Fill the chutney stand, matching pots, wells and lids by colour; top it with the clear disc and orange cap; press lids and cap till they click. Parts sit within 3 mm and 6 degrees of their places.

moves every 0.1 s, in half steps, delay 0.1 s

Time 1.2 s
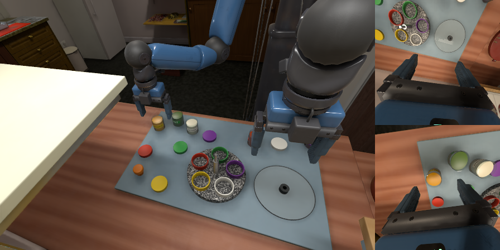C546 R463615377500600500597500476094e523581425 L542581305500600500597500476094e597538361

hold
B499497499
B498490497
R499500501 B495481494
B493472492
L490498507 B491464490
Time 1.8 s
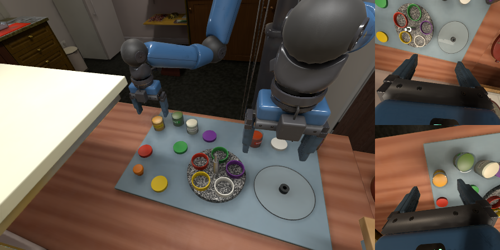C546 R458615381499600500597501475094e519581427 L537581308499600500597501475094e592538363

B490460488
B489459487
B490460488
B491464489
B492469491
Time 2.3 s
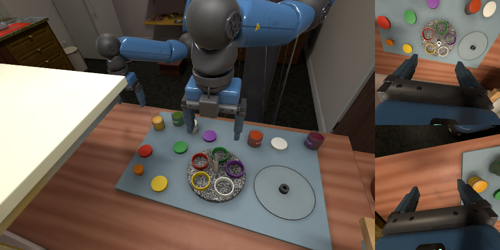C546 R433615400500600500596500470094e498581442 L508581323500600500596500470094e569538375

B494477493
B496485495
hold
hold
hold
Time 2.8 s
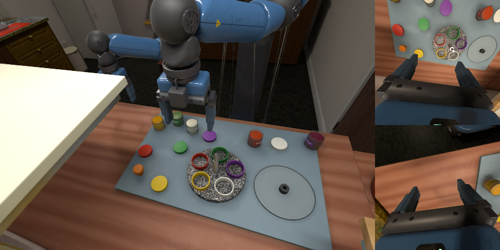C546 R424615408500600500595500469094e488581450 L497581330500600500595500469094e557538381

hold
hold
hold
hold
hold
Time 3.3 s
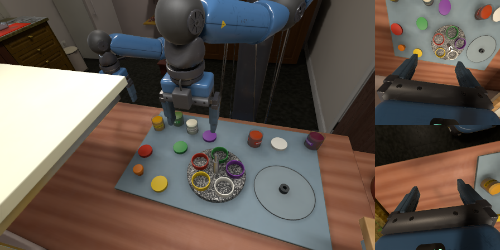C546 R425615408500600500595500469094e488581450 L498581329500600500595500469094e557538381

hold
hold
R514498491497500500469 L514504502496500502469
R524498482495502503500 L529508507490502505500
R542498471490504505500 L550516510483502507500
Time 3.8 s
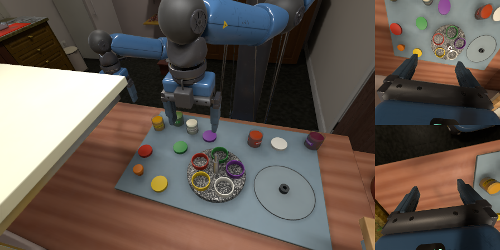C546 R426615406500600499595500468094e489581450 L500582330499600498595500468094e558541382

R560496457485506505500 L567522512478502507500
R573496448481506507500 L583528515475502507500
R580494440479506508500 L593530516474504509500
R583496437479506508500 L597530517474504509500
R581498439478506507500 L594530517476502508500
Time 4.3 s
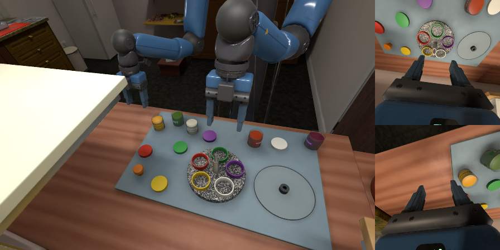C546 R445614392492598483593501463063e501584455 L521589333490596476594500465063e575566395

R572500446482506505500 L592530517479504508500
R560502454485506505500 L593530516482504505500
R542506468489504503500 L594532517486502504500
R524508482493502502500 L594532517489502503500
R512506492 L595532517493504502500
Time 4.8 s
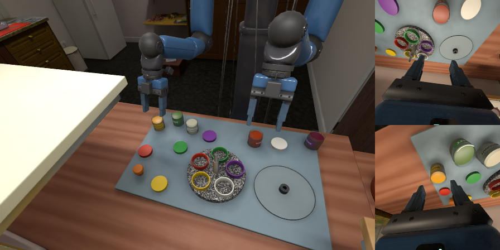C546 R461615380486594470591500458063e510586461 L548597338483590460593500462063e600582414

L596534518497504500500
L597534517501502499500
L597534517504502498500
L596536516508504497500
L596536516510504495500
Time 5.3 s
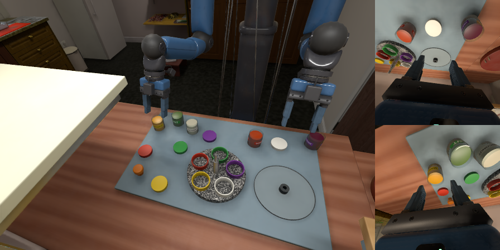C546 R462616379486594469591500458063e511586461 L575607343482590460591501459063e616586431

L586534515511502494500
L573530514511502494500
L550524510507502495500
L530516505504500496500
L514508502503500497500
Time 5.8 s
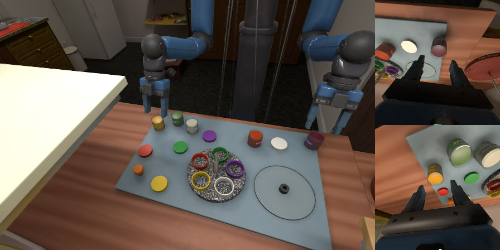C546 R462615379486594469591500458063e511586461 L594615347484594468590501457063e618586439

hold
L500500500
hold
R500500500
R497510500
R494526500
R496538502
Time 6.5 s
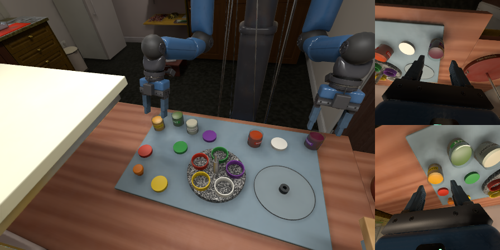C546 R462617379486594469591500458063e511586462 L596616347485594469590500457063e618586439

R499544501
R500536500
R500522500
R500510500
hold
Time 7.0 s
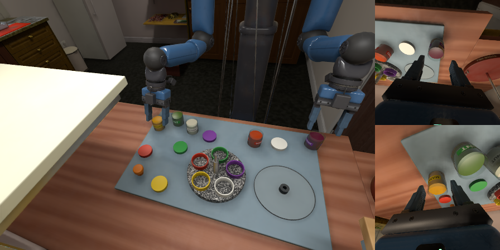C546 R461626379486594469591500458063e512586463 L596616347485594469590500457063e618586439

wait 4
R499498501
hold
hold
R501500501499500501474
R500502500
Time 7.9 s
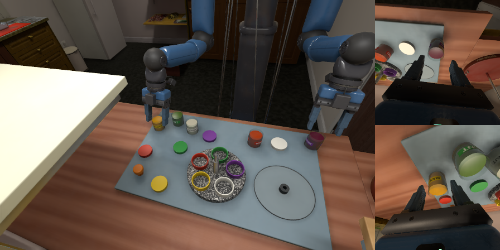C546 R461626380486594469591500458063e512586463 L596616347485594469590500457063e618586439

R500502500500500500500
hold
hold
hold
hold
hold
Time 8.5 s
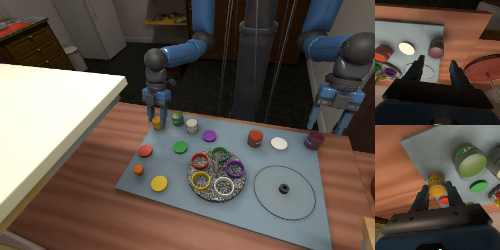C546 R461627380485594469591500458044e512586464 L596616347485594469590500457063e618586439

R500498500
R501494499
R505484491
R514476478
R530474452
R545472428
R553474413500498500500
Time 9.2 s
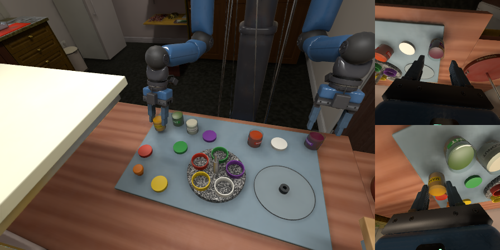C546 R464622374485594469591500458043e510586460 L595616347485594469590500457063e618586439

R557478409
R557482409499498499500
R557482409
R557484409
R558486407
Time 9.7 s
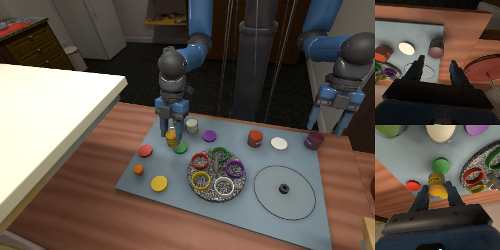C546 R480617349486594469591500459043e508582442 L595616347485594469590500457063e618586439

R558486407500498500500
R558486410
R552490418
R543494431
R528498453499498499500
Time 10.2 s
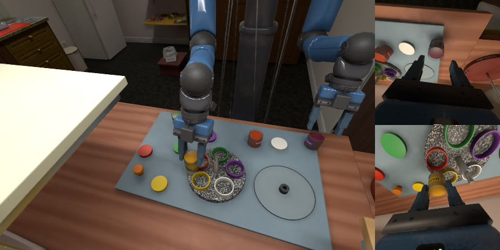C546 R496614323486594469592501460043e511573420 L596616346485594469590500457063e618586439

R517500475
R506500490
hold
hold
hold
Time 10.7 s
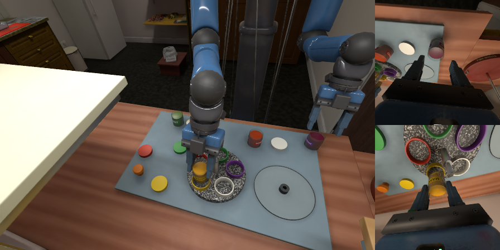C546 R500614316487594469592500461043e512568414 L595616347485594469590500457063e618586439

R499512501 L496516502
R497526500 L490532502
R497532500 L492542500
R499532501 L497544500
R500524503 L499534501
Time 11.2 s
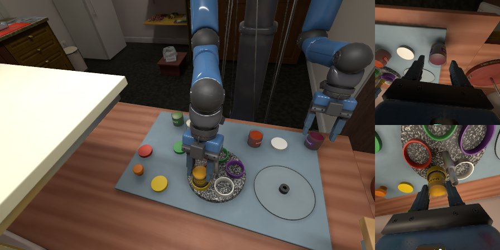C546 R500620316487594469592500461043e512569414 L594623347485594469590500457063e618586441

R501514501 L500520503
R500506500 L501510501
hold
hold
hold
hold
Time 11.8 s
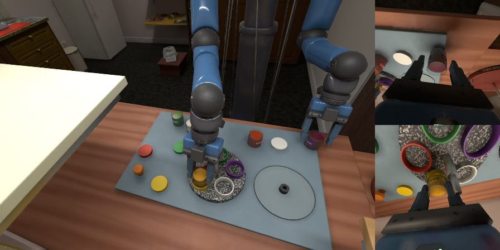C546 R500622316486594469592500461043e512569414 L594627347485594469590500457063e619586442

hold
L499498499
hold
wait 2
R500502500500500500514 L499500501500500500474
L499502501
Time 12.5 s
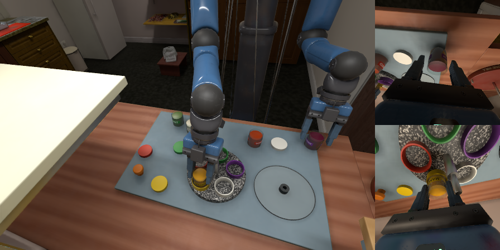C546 R500622316486594469592500461043e512569414 L594627347485594469590500457063e619586442

hold
hold
R500500500
R500496500
R500486500
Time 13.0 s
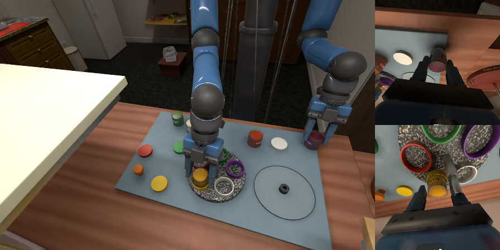C546 R500623316486594469592500461057e512569414 L594627347485594469590500457043e619586442

R500470500
R499446504 L500498500
R499426510500498500506 L499494499
R499422526500494500500 L490486496
R496430544500492500500 L477478493500502500500
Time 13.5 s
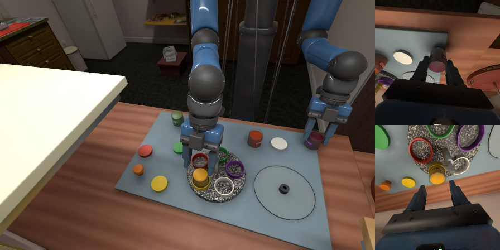C546 R500609318487594468592500462057e512569415 L593627347485594469590500457043e619586442

R493458566500488500500 L452472484500504500500
R491488583501482501500 L425470476500504500500
R491510591503480500500 L408474471500506500500
R489524594501480499500 L402478469500506500500
R490532595500480500500 L400482468500506503500
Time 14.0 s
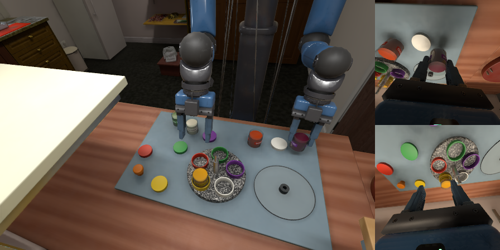C546 R498603338492594467597500476063e511578429 L575620341484594470588500453043e616586431

R491530594500480500500 L402482466500506503500
R491530594500480500500 L400484468500506500500
R491530591501482501500 L400486468500506500500
R493528580501484501500 L400486468499506501500
R495524563501488499500 L403486467499506501500
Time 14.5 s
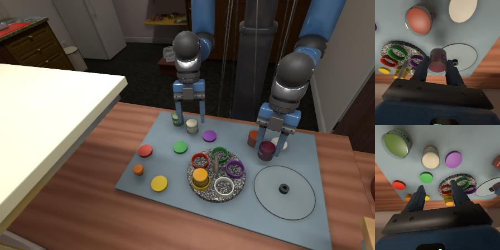C546 R495612366498594465600501496063e513586459 L544616330482594471585500448043e600581410

R497520540501492499500 L413490471499506501500
R498516520500496500500 L429494474500504500500
R500510508 L454498483500504500500
L473502492
L489502498
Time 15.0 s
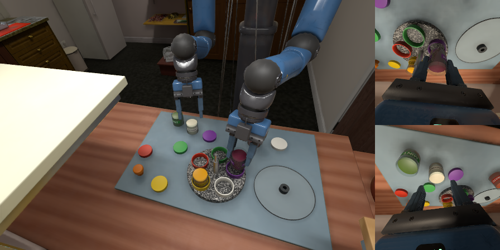C546 R495616372500594466600500500063e514586465 L527615325481594472583500445043e589576401

hold
R500498500
hold
R499502501 L500500500
R500512500 L500512500
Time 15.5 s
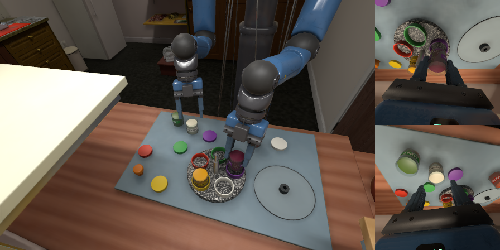C546 R495615372500594466600500500063e514586465 L526615324481594472583500445043e589575401

R500524500 L500522500
R500532500 L501530501
R500534500 L501532501
R500528500 L501524501
R501518501 L500514500
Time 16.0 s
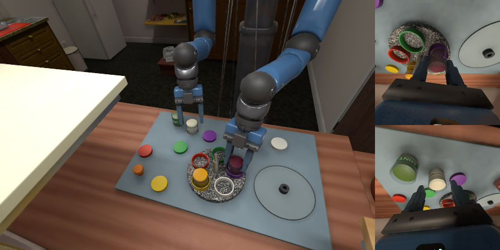C546 R495623372500594466600500500063e514586467 L526622324481594472583500445043e589576401

L500508500
hold
hold
R499500499
hold
hold
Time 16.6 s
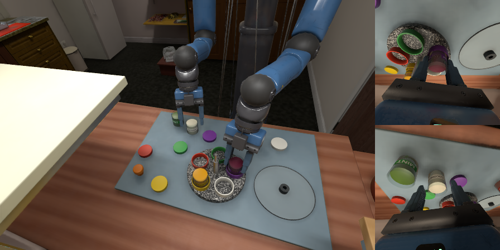C546 R495624372500594466600500500063e515586468 L526623324481594472583500445043e589576402

R500502500500498500474 L500502500500500500514
L500500500
hold
hold
hold
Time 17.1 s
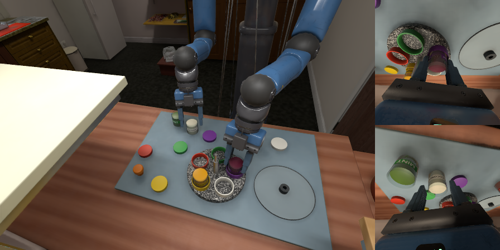C546 R495625372500594466600500501051e515586468 L526623324481594472583500445045e589576402

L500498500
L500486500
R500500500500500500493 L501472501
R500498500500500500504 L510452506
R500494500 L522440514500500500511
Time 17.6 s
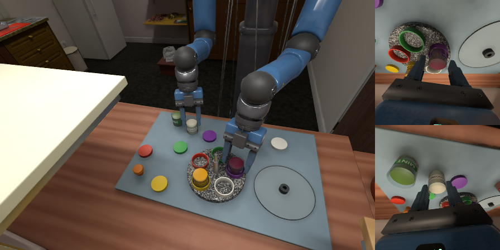C546 R495625372500594466600500501044e515586468 L527620324481594471583500445057e589576401

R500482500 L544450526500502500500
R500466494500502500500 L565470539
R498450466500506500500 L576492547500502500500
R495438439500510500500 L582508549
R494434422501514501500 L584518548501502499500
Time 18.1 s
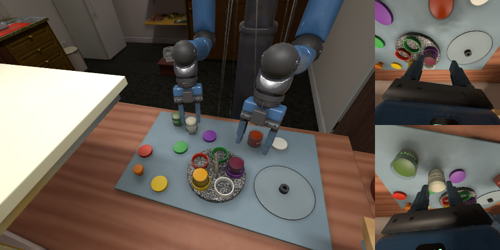C546 R494618369500594465600500499045e513586463 L540610333480594471583500444068e598581409

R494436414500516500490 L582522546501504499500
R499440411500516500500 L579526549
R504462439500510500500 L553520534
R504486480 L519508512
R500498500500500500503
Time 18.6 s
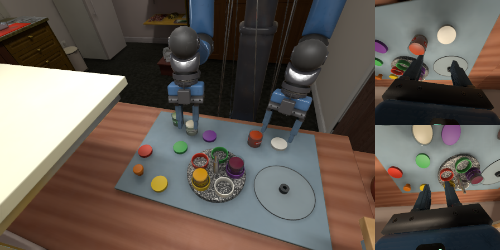C546 R494602347495594466599500486035e509581438 L561615345480594472581500442068e612586426

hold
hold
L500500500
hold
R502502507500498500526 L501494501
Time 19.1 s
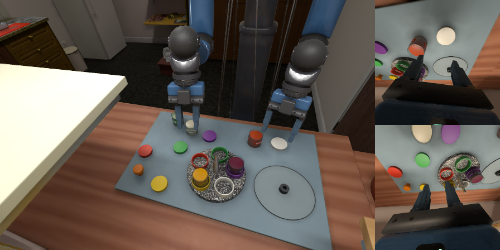C546 R494602347495594467599500486038e509581438 L561615345480594472581500442068e612586426

R501508523500496500500 L501482501
R500520545500492500500 L504474504
R501534571500488500500 L513474509
R502540582500486500500 L522492514
R503540578500486500500 L529526518
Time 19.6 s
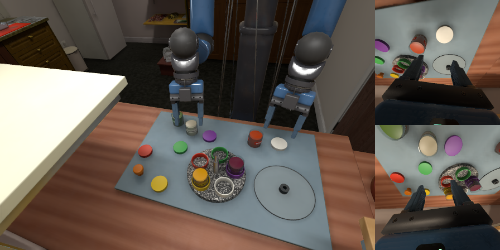C546 R494607357497594466600500492064e511584448 L562611346480594472581500442068e612586426

R502536561500490500500 L526548515500502500500
R503526535500494500500 L518558510
R501516517 L509550505
R499508504 L503534500
L500520500
